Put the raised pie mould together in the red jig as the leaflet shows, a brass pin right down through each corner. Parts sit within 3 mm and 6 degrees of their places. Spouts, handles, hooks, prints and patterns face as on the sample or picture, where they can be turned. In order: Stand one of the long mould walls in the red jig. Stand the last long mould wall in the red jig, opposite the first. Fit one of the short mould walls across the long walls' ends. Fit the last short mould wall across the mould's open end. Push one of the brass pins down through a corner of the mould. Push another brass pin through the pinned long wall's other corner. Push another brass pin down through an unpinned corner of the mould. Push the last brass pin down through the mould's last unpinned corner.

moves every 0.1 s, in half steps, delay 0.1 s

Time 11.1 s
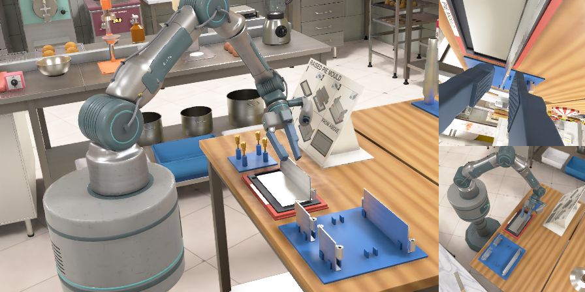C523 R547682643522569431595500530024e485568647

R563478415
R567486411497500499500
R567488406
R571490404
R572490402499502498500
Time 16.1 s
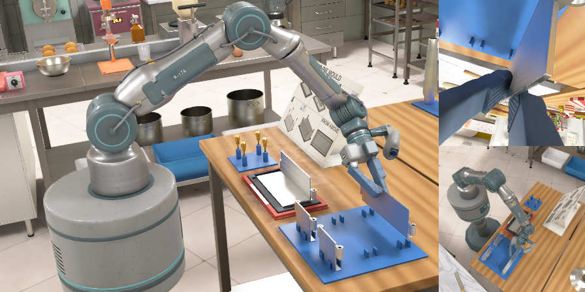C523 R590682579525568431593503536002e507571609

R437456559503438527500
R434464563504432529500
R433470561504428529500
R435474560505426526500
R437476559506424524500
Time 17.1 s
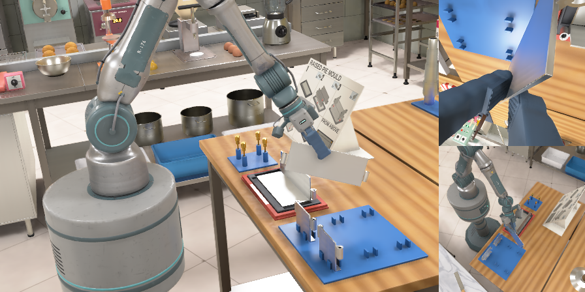C523 R556667611551586497474519595002e470536601

R437480559507420506500
R434480558508420503500
R432480559506420499500
R430482560508420499500
R430494560511422500500
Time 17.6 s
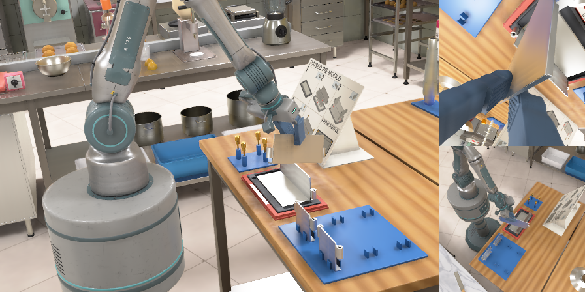C523 R541662625541585532422515560002e459530596

R430512558513422501500
R436538553518422505500
R444562545520426511500
R457578530523434512500
R470580520525444511500
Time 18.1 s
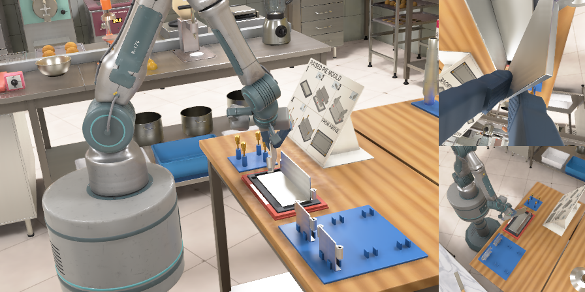C523 R525674638504579561400506499002e477539594

R481576511525456511500
R485566507521466508500
R490550502516478506500
R492534501508486503500
R495520502505492502500
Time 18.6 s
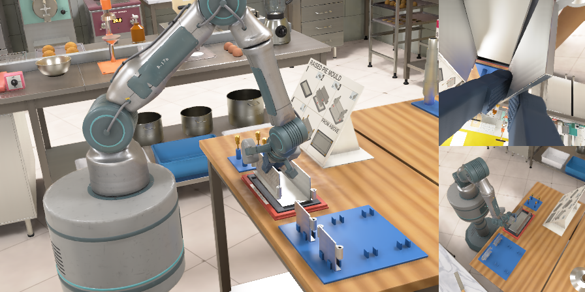C523 R522691640479567571404501471002e500558592

R496510502
R498504501
hold
R498498501
hold
hold
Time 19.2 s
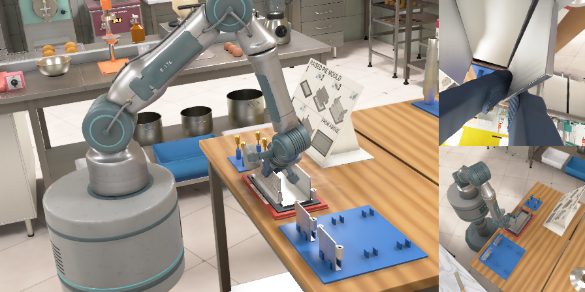C523 R522692640478566571405501470002e502560592

R500504500
R500510500
R500514500
R498514501
R498510501
R496506502499500498500
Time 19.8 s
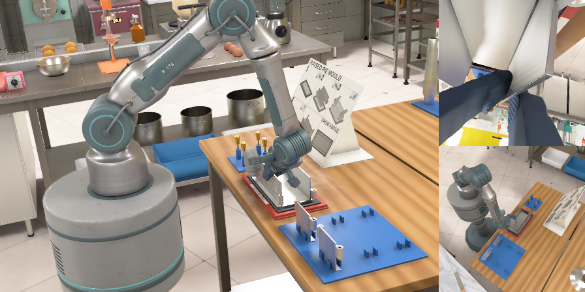C523 R523696640478566572405501470002e504564592

hold
R496500500
hold
hold
R498500501500500500518
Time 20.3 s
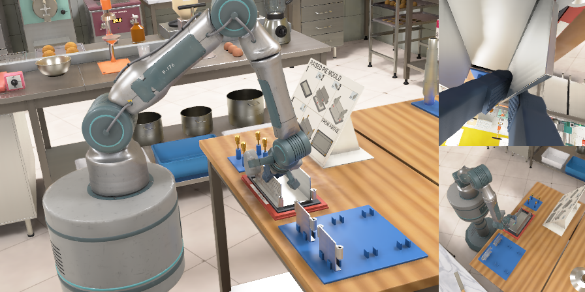C523 R523696640479566572405501470002e504564592

hold
hold
hold
R496494500
R491484500
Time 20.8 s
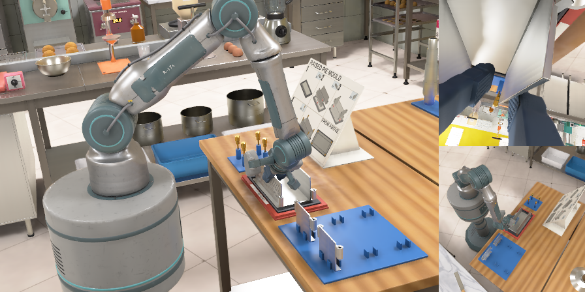C523 R523696640478566572405501470024e504564592

R488468499
R492440497
R499422487
R513434455497500499500
R524460417495500498500
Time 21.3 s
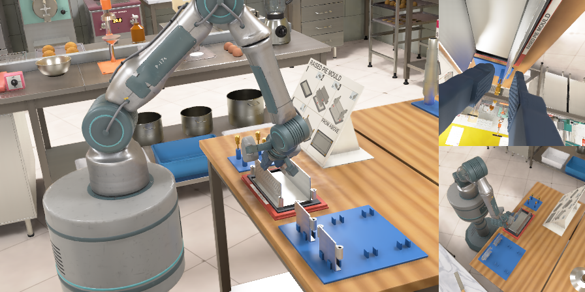C523 R523682635479567571404502470024e495553589

R532482391492500497500
R534494381492500497500
R537500378490498498500
R538506375490498498500
R536508376489500496500
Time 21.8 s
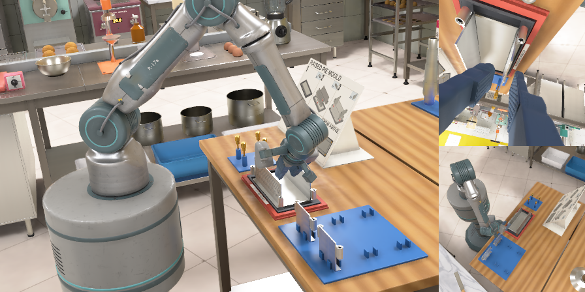C523 R534681601481573566405502470024e494554573

R535508379489500496500
R532508387489500496500
R530508396490500498500
R522506418
R518502442495500498500
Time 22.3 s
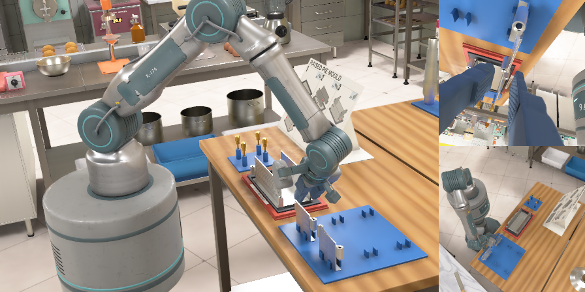C523 R541682576482577561405502470024e495560560

R509502465
R503500483
R499500494
R499498498
hold
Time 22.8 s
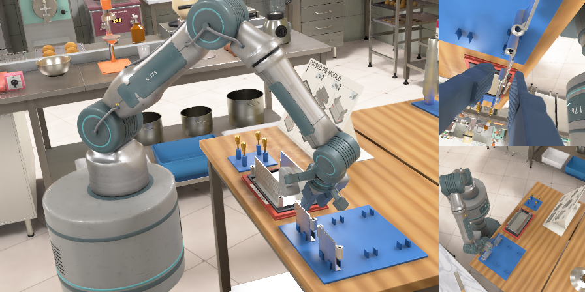C523 R543683571483578560405502470024e496561558

hold
R494510511
R492524521
R488542536
R487552543
R486548541
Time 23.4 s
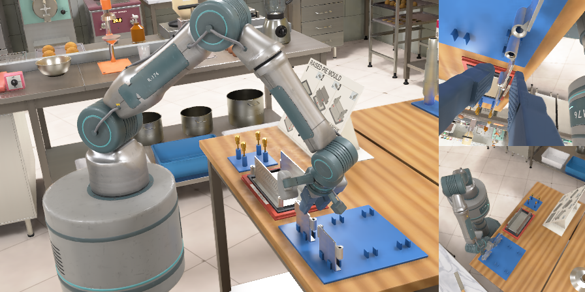C523 R542691577483578560405502470024e499565560

R490536531500500500500
R496520520
R499510512
hold
hold
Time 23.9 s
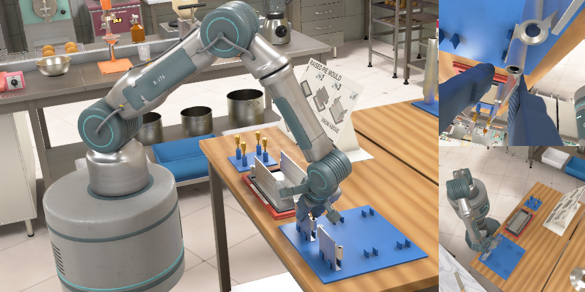C523 R541697582483578560405502470024e502568561

R498498501500500500476
hold
hold
R496496502
hold
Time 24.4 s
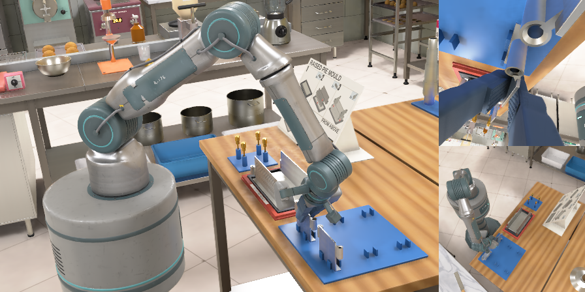C523 R541697582483578560405502470002e502568561

hold
hold
hold
R498484501
R498466501
R497442503500506500500
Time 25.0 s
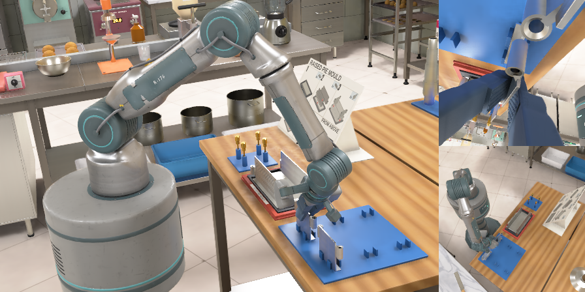C523 R541694582483578560405502470002e501566562

R499432512500518500500
R501452532500542500500
R505484555500564500500
R508504562502574499500
R509508555502576499500
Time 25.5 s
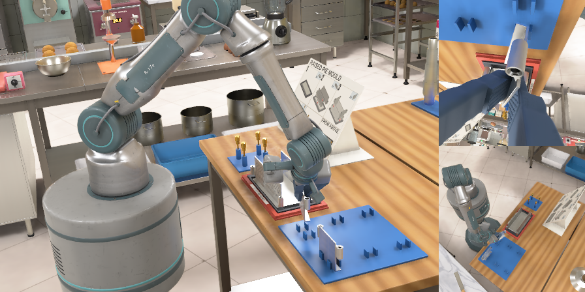C523 R543686593513578561402501518002e491553567

R506508543500570500500
R505506535500564500500
R503504531500556500500
R502504528502550499500
R503504525502548499500
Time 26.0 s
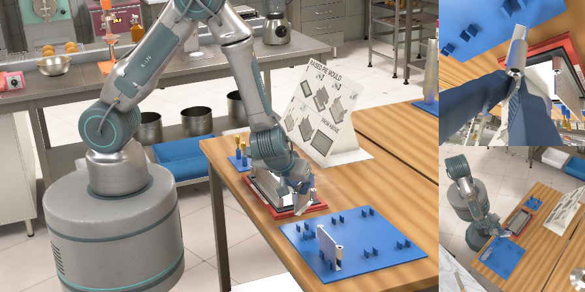C523 R544688602542578547425501566002e488548576

R503504525500546500500
R503504525500544500500
R502502528500544500500
R502504528500542500500
R500504529499538498500
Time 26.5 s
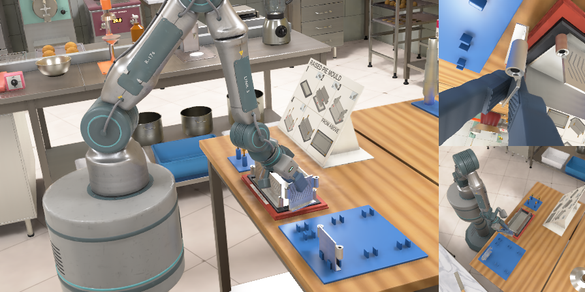C523 R545690608555578529453500588002e488547589

R500504524499532498500
R499502518500522500500
R499500513502512499500
R500498509502506499500
hold
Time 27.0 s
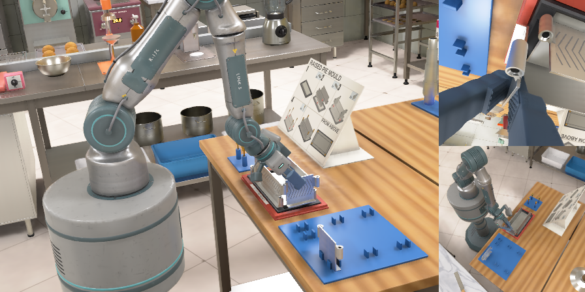C523 R545691613560578520469500595002e489548598

hold
R498498501
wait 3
R493502508497500499500
R490506516
R489508525
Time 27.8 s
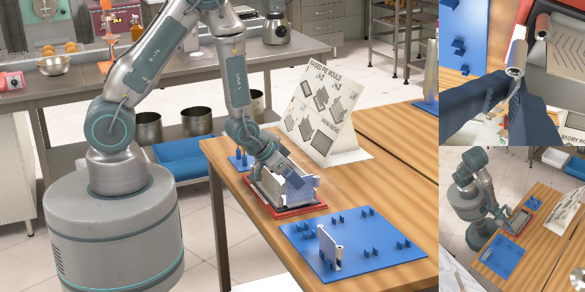C523 R544692615560578519469501595002e489548600

R489508525
R490512518
R495514509
R497514503
R498512501
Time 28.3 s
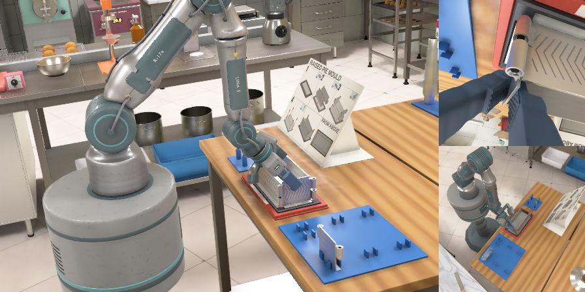C523 R543696618560578519469501595002e492552604

hold
R497500499
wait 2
R497500499500502500518
hold
R497500499500500500500
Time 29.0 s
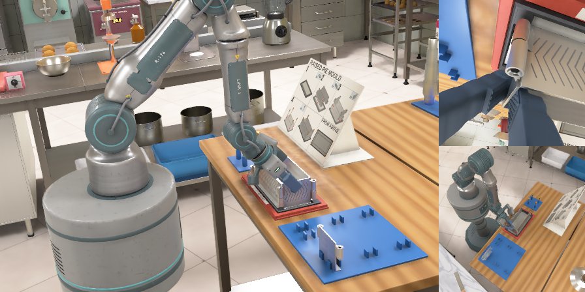C523 R543697618560578518470501595002e493552604

hold
hold
hold
R497490503
R495478509
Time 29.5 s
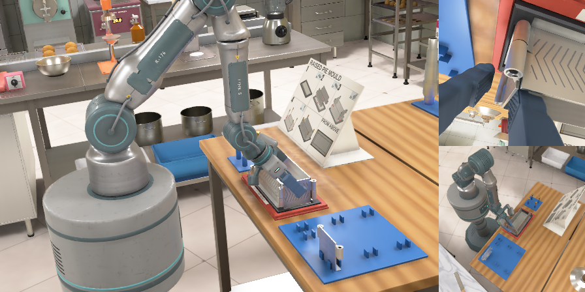C523 R543696618560578518470501595024e492552604

R495458509
R495432504500502500500
R500416489499512498500
R503414472499530498500
R509438448500550496500
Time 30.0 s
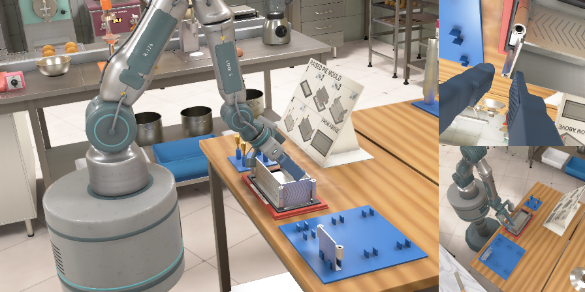C523 R543680617562578512480501598024e475539602

R514476419502564495500
R515504401499570494500
R514512395498574495500
R508512396495576494500
R506514396495578494500
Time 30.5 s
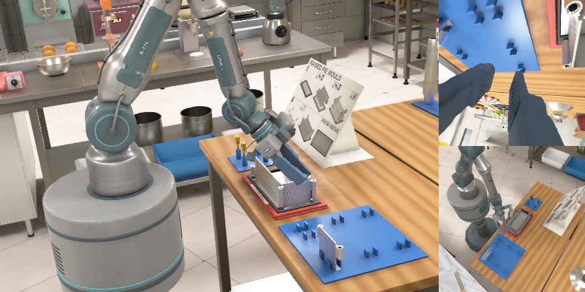C523 R547678593561575474540499592024e477540603

R505514395495580494500
R505514390494582496500
R504514393494576496500
R503514400492566497500
R502510416493550499500
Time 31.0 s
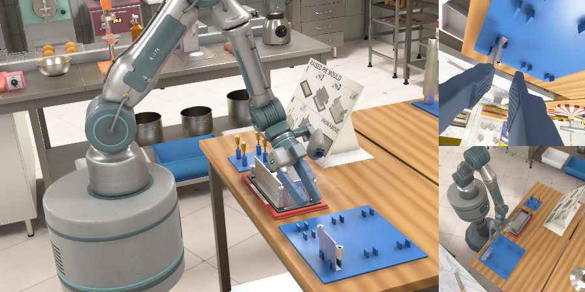C523 R549682567533571438588499547024e490549601

R500508436496534500500
R499504459497520499500
R500502476497510499500
R499500487
hold
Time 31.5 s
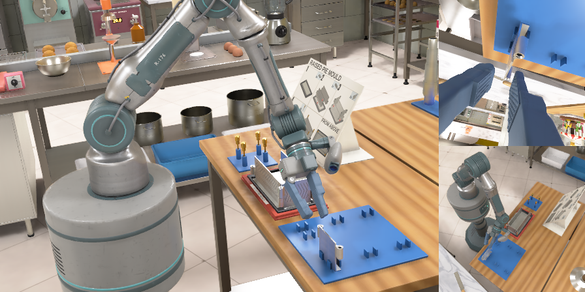C523 R550684556522570432595500530024e495553597

hold
hold
R500508491
R505520476
R509536461
R511546451
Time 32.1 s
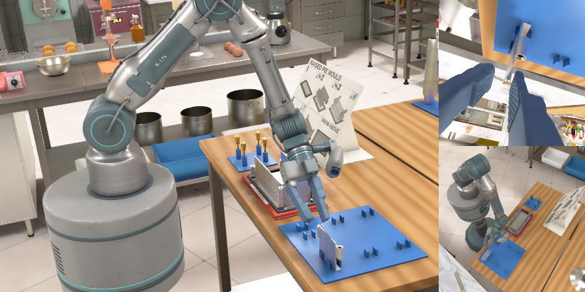C523 R551689552522570432595500530024e498557594

R509544456
R507532466
R500518480
R495506489
R494500496
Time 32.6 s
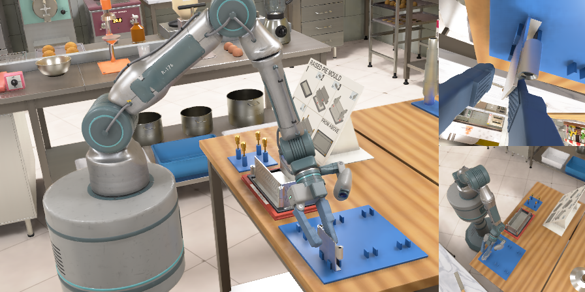C523 R553697544522570432595500530024e504563588

hold
R498498501
R498496501500500500476
hold
hold
